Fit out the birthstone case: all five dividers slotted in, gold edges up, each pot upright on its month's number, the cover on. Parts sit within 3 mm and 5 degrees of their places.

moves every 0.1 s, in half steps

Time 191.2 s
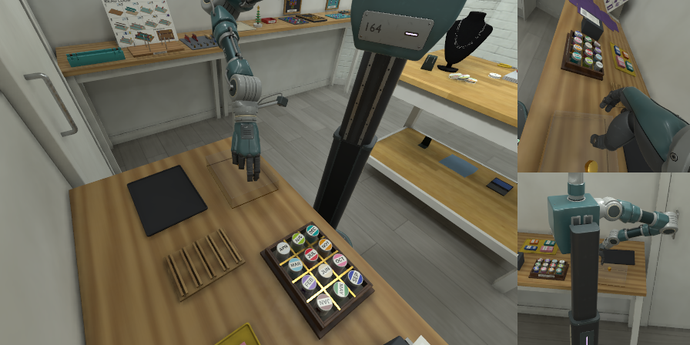C543 R499618383500600500511500401055t515510625i524580626m506580625r490540566l479539560e475533474

R450506594502482501500t500499500
R463510573500488500500t500505500i500498500m500498500l500500499
R475514550t500503500i500501500m500501500l500499500
R489514529t500503500i500499500m500499500
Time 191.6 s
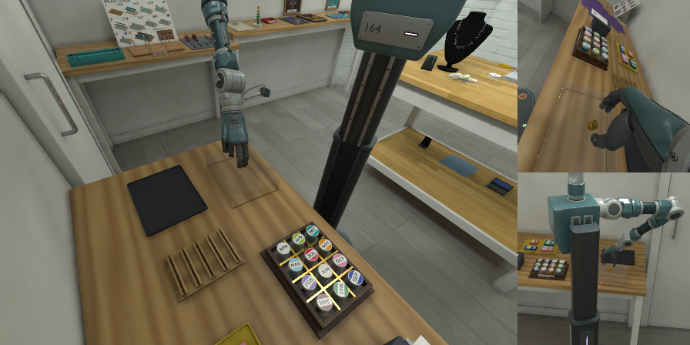C543 R491620397500600500518500402052t515513624i524580626m506580625r490540566l479539559e471513475

R497508512i500501500m500501500
hold
Rl500501500
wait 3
R501498498
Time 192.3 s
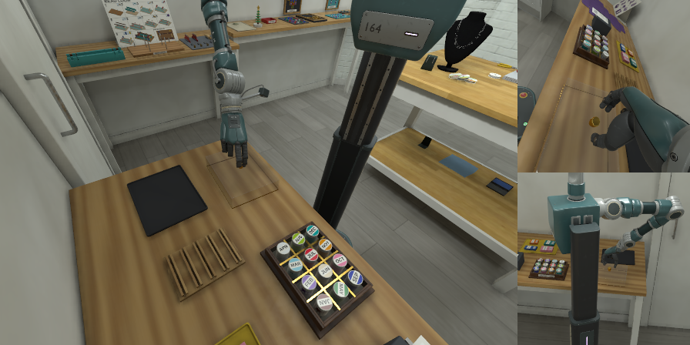C543 R491621398500600500518500402052t515513625i524580626m506580625r490540566l479539560e471513475

hold
hold
hold
R504514500t500505500i500495500m500495500
R507528500
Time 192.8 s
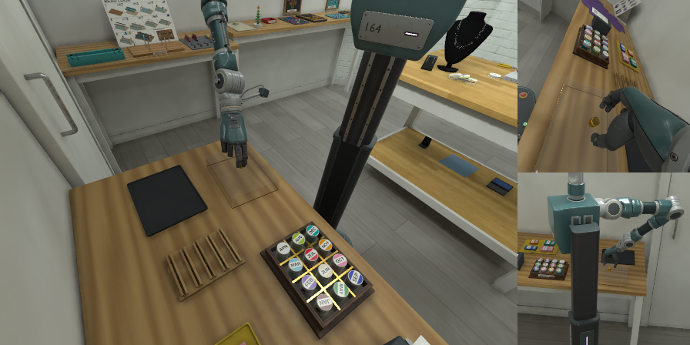C543 R491622398500600500518500402050t515514625i524579626m506579625r490540566l479539560e471514475

R506532502t500505500i500495500m500495500
R506526502500498500500t500504500i500494500m500495500
R504516500t500504500i500494500m500495500
R503506499500500500500t500504500i500494500m500495500
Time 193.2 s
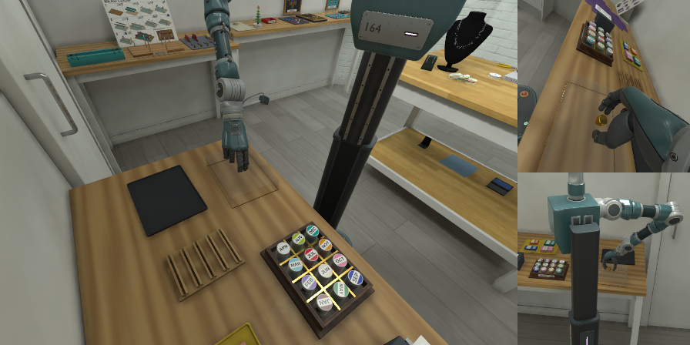C543 R492627398500600500519500402037t515520625i524571626m506572625r490540566l479539560e472520476

Rt500504500i500494500m500495500
Rt500505500i500494500m500495500
R503498499t500505500i500494500m500495500
Rt500505500i500494500m500495500
